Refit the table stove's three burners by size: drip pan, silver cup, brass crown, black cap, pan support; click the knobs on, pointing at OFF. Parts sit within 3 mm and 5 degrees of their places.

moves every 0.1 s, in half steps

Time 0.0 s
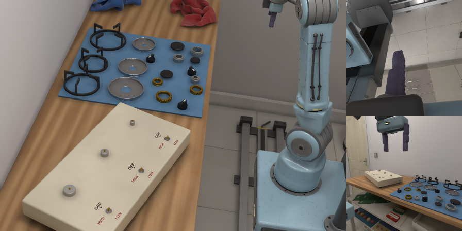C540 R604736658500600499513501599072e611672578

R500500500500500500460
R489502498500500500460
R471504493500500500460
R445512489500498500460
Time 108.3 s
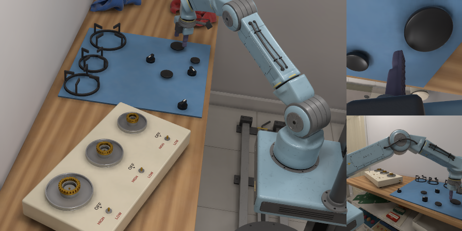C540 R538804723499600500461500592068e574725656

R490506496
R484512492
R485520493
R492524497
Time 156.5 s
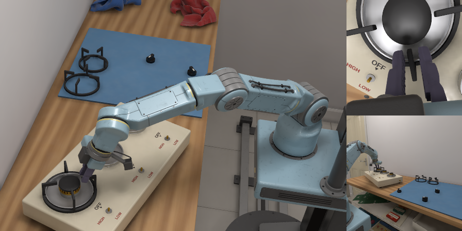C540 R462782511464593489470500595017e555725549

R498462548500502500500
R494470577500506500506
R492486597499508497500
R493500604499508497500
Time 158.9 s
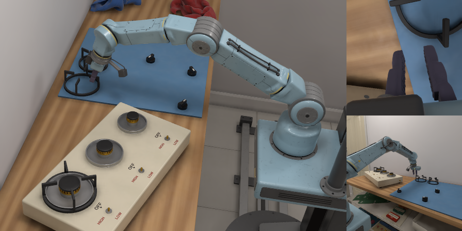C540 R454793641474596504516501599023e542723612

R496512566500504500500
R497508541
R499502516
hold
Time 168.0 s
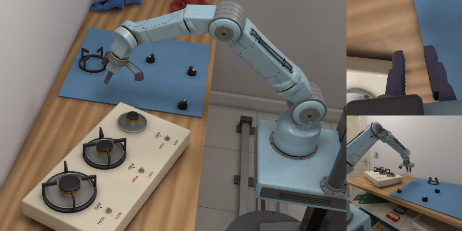C540 R467784628467594506521501598023e556702600

R479520610502524504500
R478520609502524504500
R478520609501524503500
R480520609501522503500
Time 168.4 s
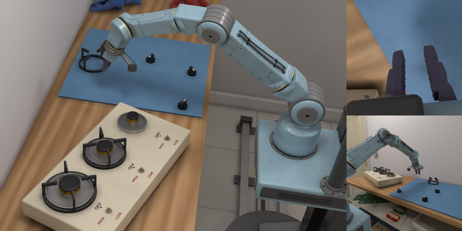C540 R463788652467594513538501592023e550711611

R480522609502520504500
R480522609502520504500
R480520606501518503500
R482518591501514503500
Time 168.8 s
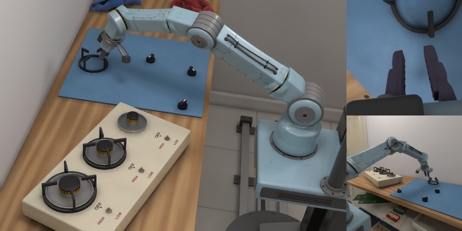C540 R459793675468593518551501586023e544724623

R486514570
R491508540500502500500
R497504519
hold
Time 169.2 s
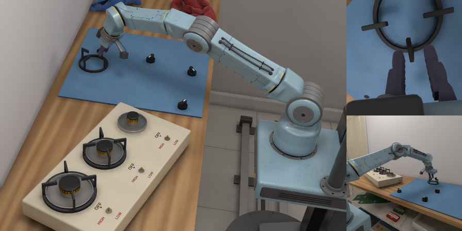C540 R458795683468593519552501585023e542733631

hold
hold
hold
R489504502
R481512504
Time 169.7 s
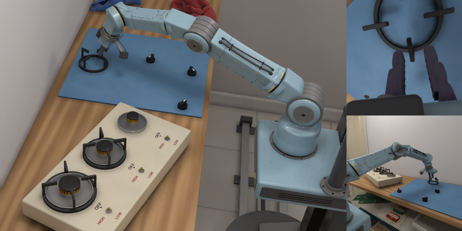C540 R457795683468593519552501585023e542734631

R483526504
R493530500
R498526499
R502520501500500500488
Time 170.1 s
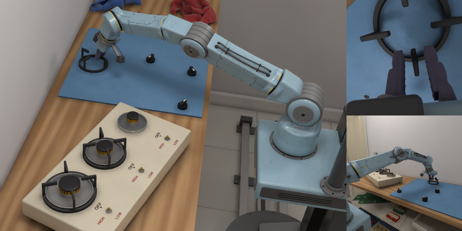C540 R455800683468593519552501585023e540740633

R504510505
R506504509
hold
R501500503
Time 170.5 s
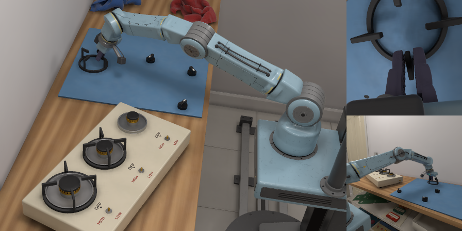C540 R455802685468593519552501585011e541740633

R499500502502498501489
hold
R500500500500500500500
hold
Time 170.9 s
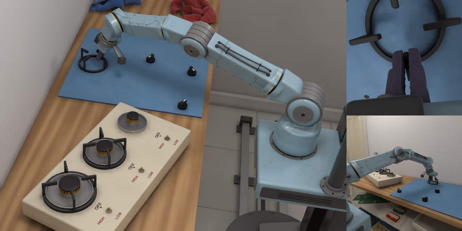C540 R455802685467593519552500586006e541740633

hold
hold
R501496498
R502480497
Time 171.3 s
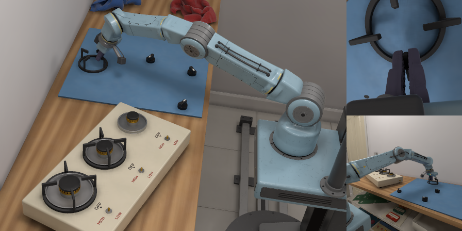C540 R455802685468593519552501585005e541739633

R505462489
R517448463500494500500
R530444434500488500500e526402441
R538446415502482501500
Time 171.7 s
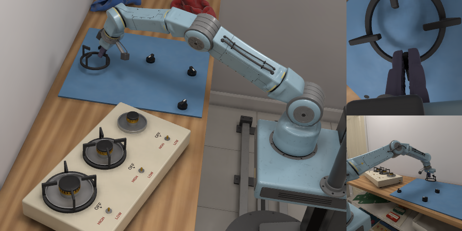C540 R459793677467593517548501588005e544726626

R541452410502478501500
R543454407500476500500
R544456405500474500500
R544462405500472500500
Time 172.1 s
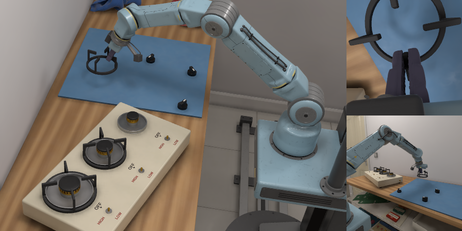C540 R468783657464593512532500595005e554706615

R544464405500472500500
R545464403500472500500
R544466402500472500500
R545468400500470500500
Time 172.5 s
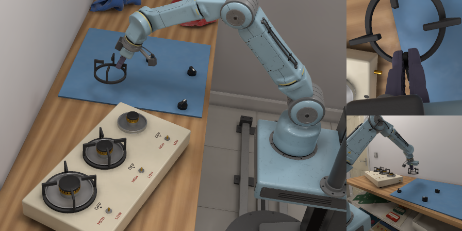C540 R478775635462593504511500599005e566693607

R545472403500470500500
R545476403500472500500
R546480401500474500500
R546484399500474500500
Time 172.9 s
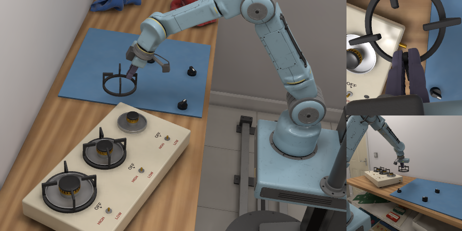C540 R488770614463593496489500599005e578684602

R547490397500474500500
R545506403500476500500
R540522412499480502500
R528534437499488502500
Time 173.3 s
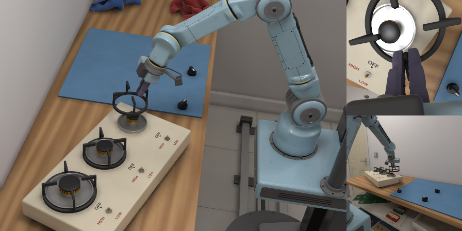C540 R497772592464592489471500596005e585680596

R516538468500494500500
R506528487
hold
hold
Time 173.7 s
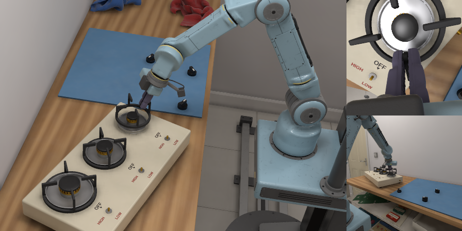C540 R499777588464593488469500595005e583681595

hold
R500510500
R501522498499502502500
R498528499
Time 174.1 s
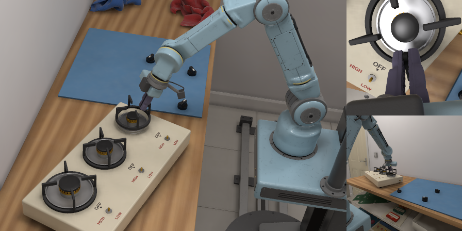C540 R500780588464592488469500595005e582681595

R500528500500502500507
R500522500
R500516500
hold
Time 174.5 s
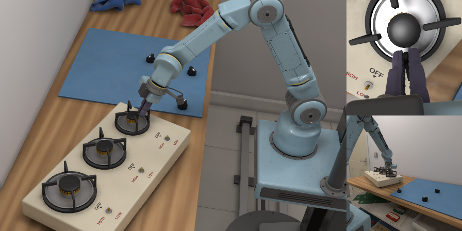C540 R499785588464593488470500595006e579683595

hold
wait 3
R500502500500500500511
hold
hold
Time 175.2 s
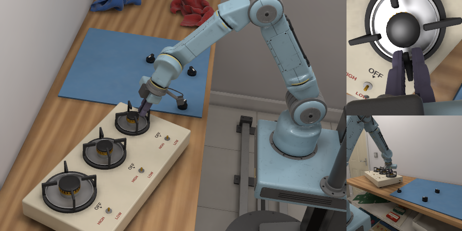C540 R499785588464593488470500595015e579683596

hold
R501498498
R502494494
R502482494
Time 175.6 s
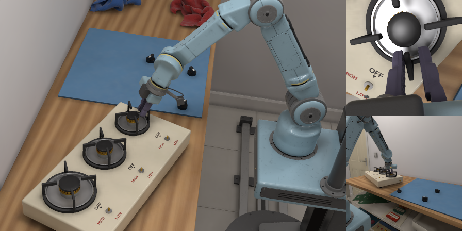C540 R500785587464593488470500595017e579683595

R501466498
R502456515500498500500
R503452540501494498500
R504462571500490496506e517490530
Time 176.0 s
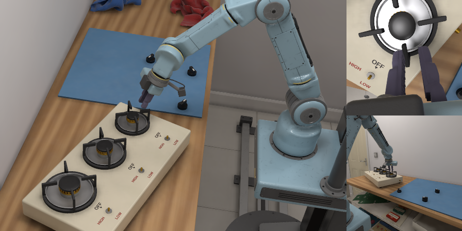C540 R500776591464593488468500595017e584680597

R506484594503486492500e503498540
R507506604504484490500
R506516609505480492500
R507520611505478492500
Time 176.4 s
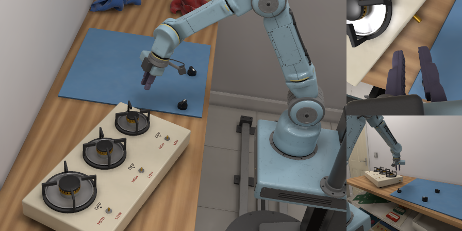C540 R502776612472595486457500590018e583681607

R508524607506478490500
R508528607506478490500
R506530609506478490500
R508530607508478491500
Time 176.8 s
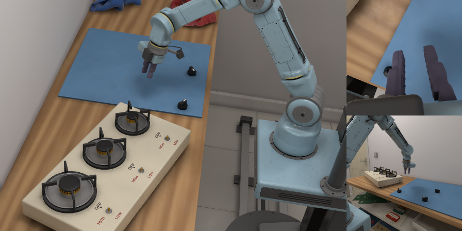C540 R503781636481597486442500582023e577687620

R508530607508476491500
R508530607508476491500
R507532604508478491500
R506532606510478492500
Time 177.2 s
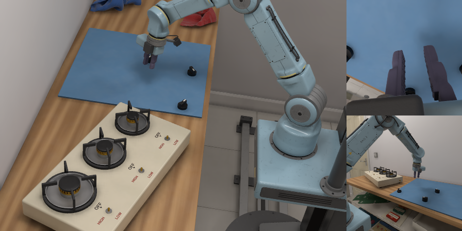C540 R505788659490599489429500570023e572695632

R506534609510478492500
R507532604509478494500
R507532604510480495500
R508532607510482495500
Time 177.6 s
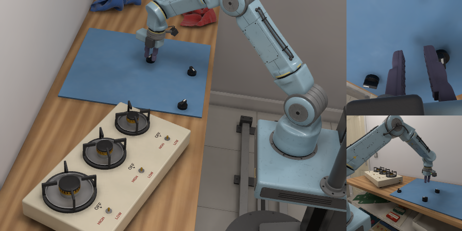C540 R507795682497600495418500557023e568705644

R505532603508484495500
R505526589507488497500
R504518569504492498500
R502508542
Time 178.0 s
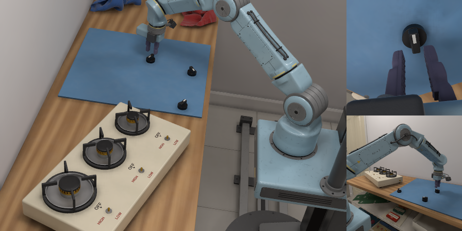C540 R508801702500600499413500549023e566716655

R501504517
hold
hold
hold
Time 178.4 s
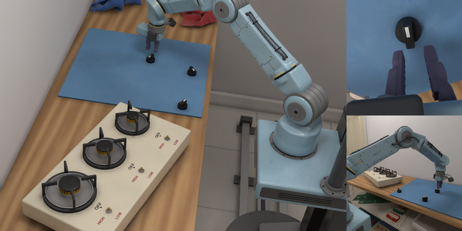C540 R508801704500600499413500549023e566718656

R495506490
R493514481
R494524484e488504490
R499530494
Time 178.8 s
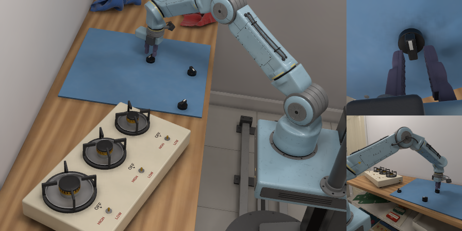C540 R507805701500600499413500549023e564718654

R498528499500498500500
R500518500500498500492
R496508502
R493504503
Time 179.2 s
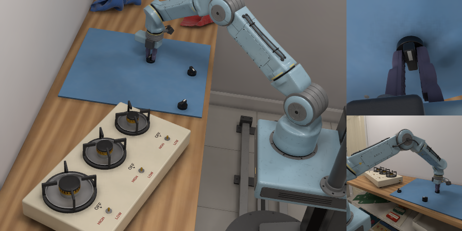C540 R506808701500600499412500548015e563720655

hold
hold
R500498500502500501485
hold
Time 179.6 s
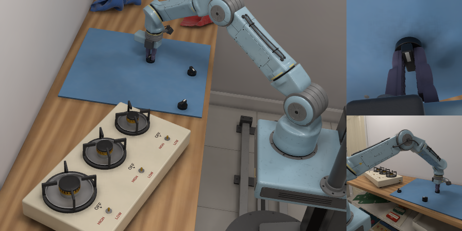C540 R506808702499600500412500548012e563721655

hold
hold
hold
hold
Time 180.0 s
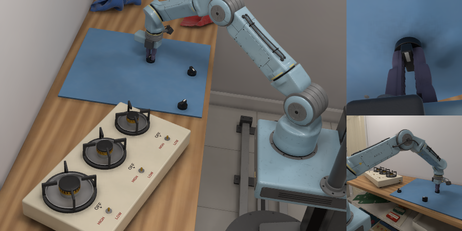C540 R506808702499600500412500548011e563720655

R500498500
R499482497
R499464487500502500500
R495454456500508500500
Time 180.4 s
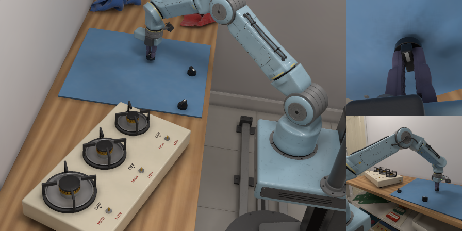C540 R506803699499600500413499549011e563718654

R491454425498512499500
R489456405498518499500
R490460401500522500500
R489462398500524500500
